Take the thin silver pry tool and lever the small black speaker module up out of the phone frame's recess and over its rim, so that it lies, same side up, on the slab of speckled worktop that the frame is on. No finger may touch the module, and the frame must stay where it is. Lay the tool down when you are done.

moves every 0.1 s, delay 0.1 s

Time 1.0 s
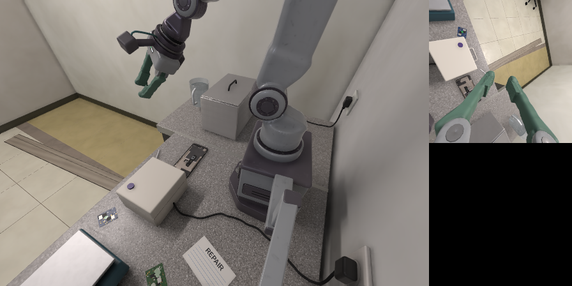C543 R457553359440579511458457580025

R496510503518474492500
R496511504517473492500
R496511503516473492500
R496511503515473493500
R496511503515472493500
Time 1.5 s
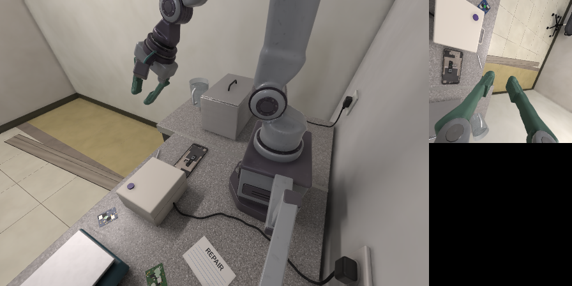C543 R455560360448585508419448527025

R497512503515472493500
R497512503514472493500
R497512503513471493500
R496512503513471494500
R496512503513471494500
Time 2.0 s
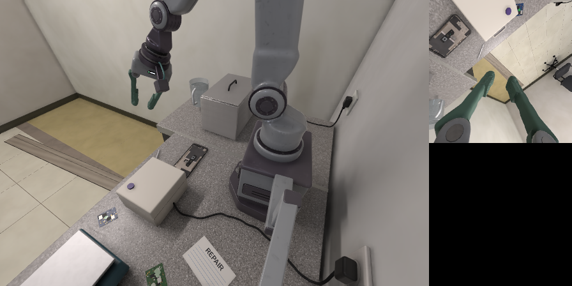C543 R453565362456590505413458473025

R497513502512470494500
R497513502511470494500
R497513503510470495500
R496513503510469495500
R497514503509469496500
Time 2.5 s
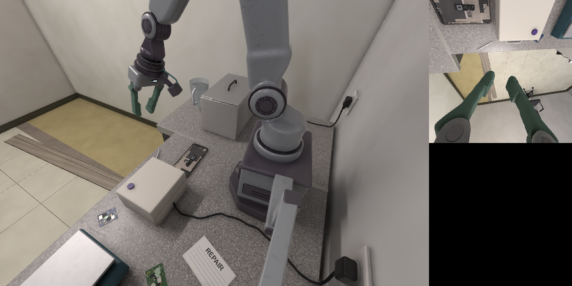C543 R451573363464593501440478423025

R497515503509469496500
R497515502508469496500
R496515502508469497500
R496517503507469497500
R496517503506469497500
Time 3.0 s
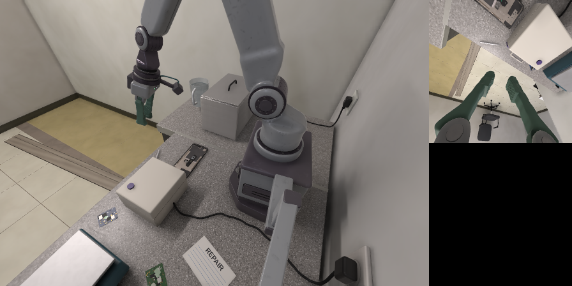C543 R449581365472596496493494400025

R497518503506468497500
R497519503505468498500
R496521503504468498500
R496522503504468499500
R496524503503468499500
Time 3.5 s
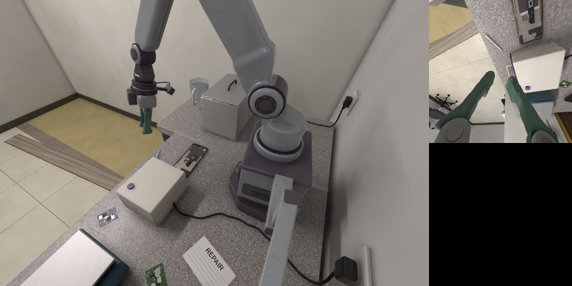C543 R447593367482598490557502418025

R496527503502468499500
R496531503501467499500
R496535503500467500500
R497542503499468500500
R497548502499469500500
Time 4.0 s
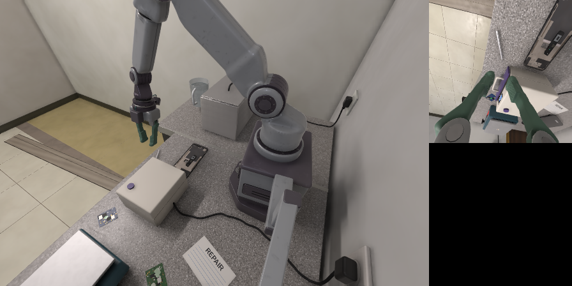C543 R445609368491598482592501461025

R498544502498475500500
R499532501498484500500
R499519500499491500500
R500511500500495500500
R500506500500497500500
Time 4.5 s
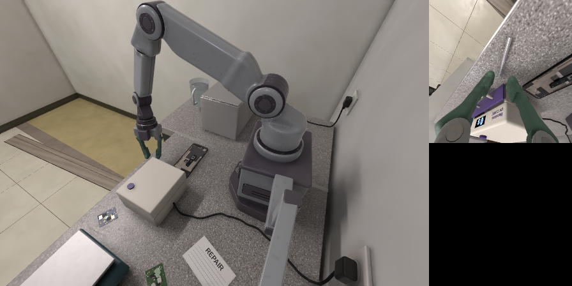C543 R444627369499597477600500494025

hold
hold
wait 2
R500498500501505499500
R500497501501510498500
R500497502501516497500
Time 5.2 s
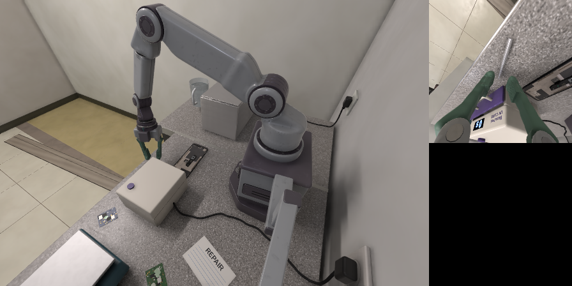C543 R444628369499598478600499491025

R500496504502522496500
R500497505502527494500
R500498505502530494500
R500498505502530494500
R500499505502530495500
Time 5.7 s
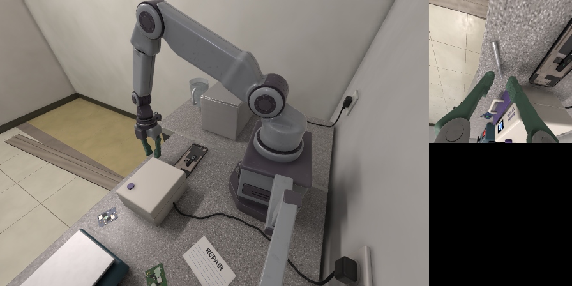C543 R444626371499598482587492451025

R500499505503531495500
R500499504503531495500
R500500504502531495500
R500500505502531496500
R500500505502531496500
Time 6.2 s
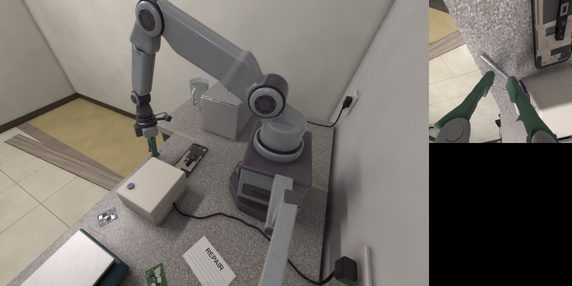C543 R444626373499599487545489411025

R500500504502531496500
R501501504502531497500
R500501504502531497500
R500500504502531497500
R500500504502531498500
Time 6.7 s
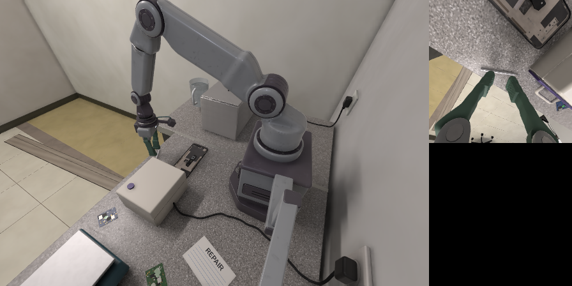C543 R444626376500600492487492401025

R500500504502531498500
R500501504502531498500
R500501504502532498500
R500501505502532499500
R500502505502531499500
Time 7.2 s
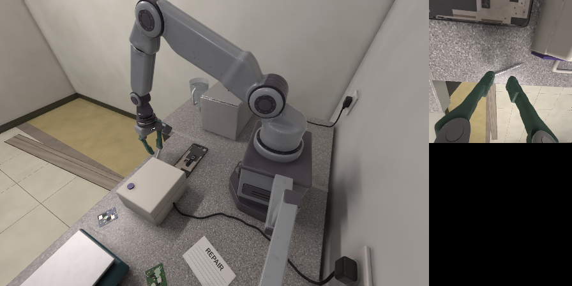C543 R444626378500600496433497426025

R501502505502531499500
R500502505502531500500
R500503505502531500500
R500504504501527500500
R500504503501523500500
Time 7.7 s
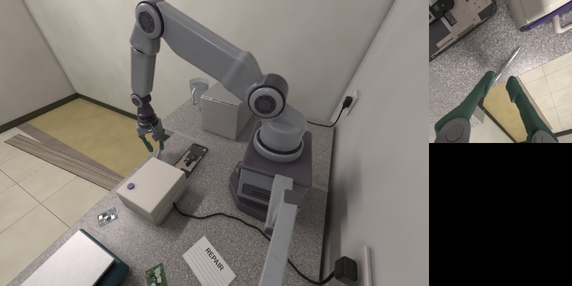C543 R445628381500600500403500476025

R500503502501517500500
R500503501501510500500
R500502500500505500500
hold
hold
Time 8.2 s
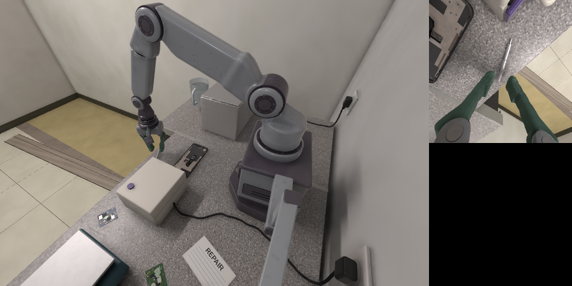C543 R444629382500600502400500503025

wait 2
R500501500
R501503499
R501504498
R500504498
R500505499
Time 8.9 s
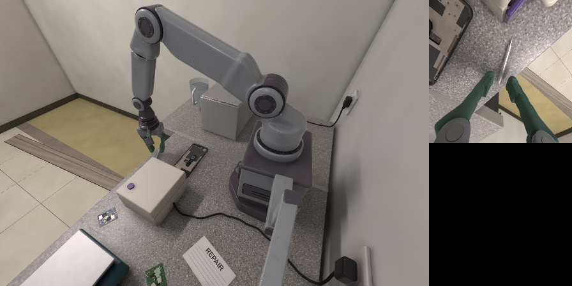C543 R445631381500600502400500503025

R500505499
R500505499
R500504499
R500504500
R500505500
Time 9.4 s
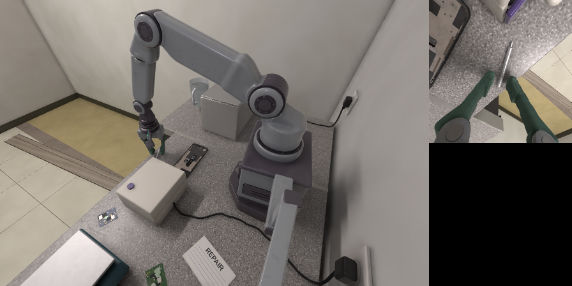C543 R445633381500600502400500503025

R500505500
R500504500
R500504500
R500504500
R500500500
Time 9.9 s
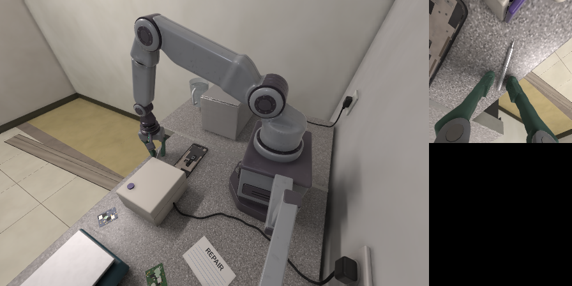C543 R445635381500600502400500503025

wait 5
R500502500
R500503500500500500476
hold
hold
hold
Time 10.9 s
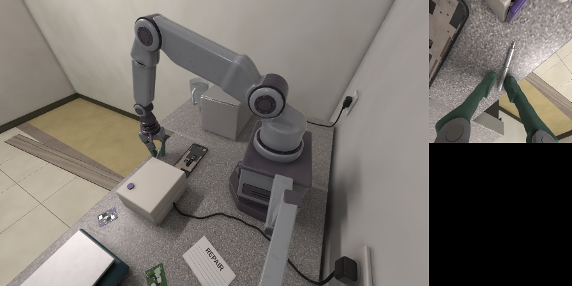C543 R445636381500600502400500503008

hold
hold
hold
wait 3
R504497500499504499500
R509491501499509499500
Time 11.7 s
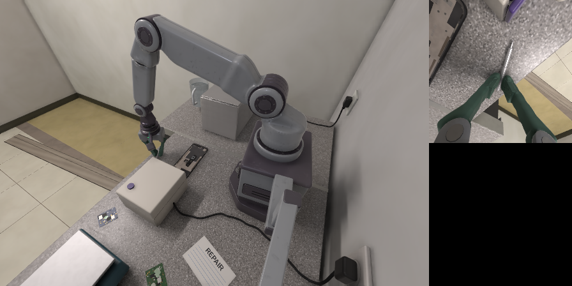C543 R445635381501600501400501505005

R517487501498514498500
R524487500497518496500
R529489499496521494500
R532492498496523493500
R533494496496524492500
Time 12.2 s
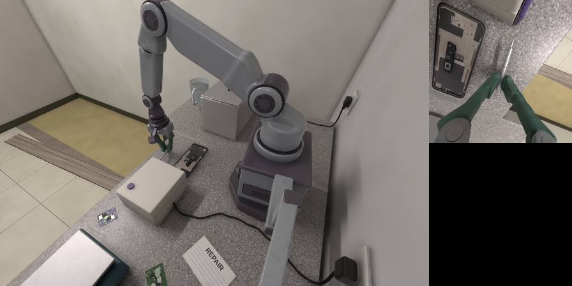C543 R459629380508600494409509539005

R532495495496524492500
R530496494496524492500
R528497493496524491500
R527497491496523491500
R526497490497523491500
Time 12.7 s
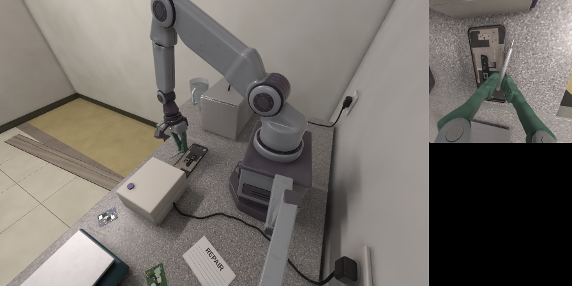C543 R475627377517597481438526574005

R524498490497523491500
R523498489497523490500
R522497489497523490500
R520497489498523490500
R519497488498523489500
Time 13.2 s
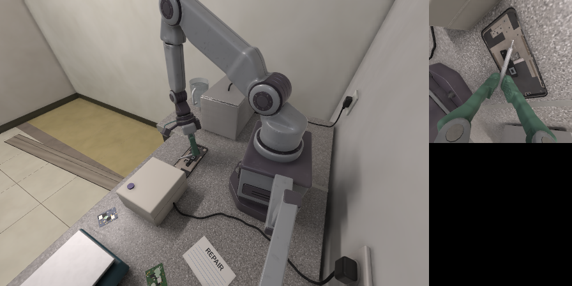C543 R487625371523592468477537590005

R518497488498523489500
R517497489498523489500
R516496489498523489500
R514497489498522489500
R512498490498522489500
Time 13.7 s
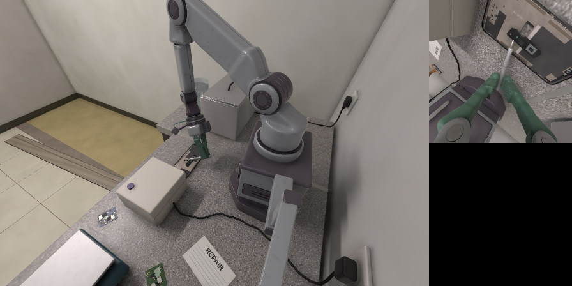C543 R496623364524586454526539588005

R509499492498519490500
R506501494498516491500
R502502497499511493500
R499503499500507496500
R499502499500504499500
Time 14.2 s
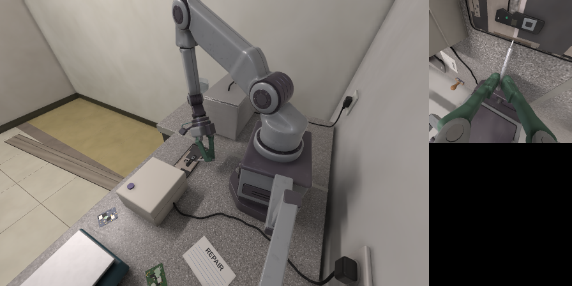C543 R499624361523580445557534574005

hold
hold
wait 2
R499501500
R497503500
R495504500
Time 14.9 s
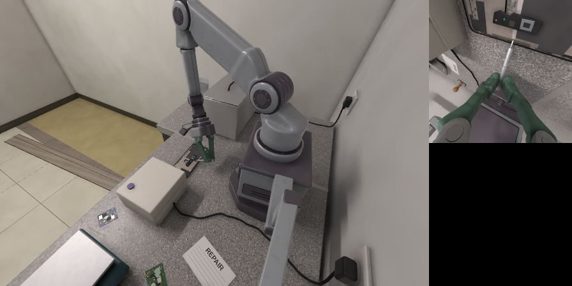C543 R499624361522580445559534573005

R493503501
R493502502
R493501502
R492500502
R492500500
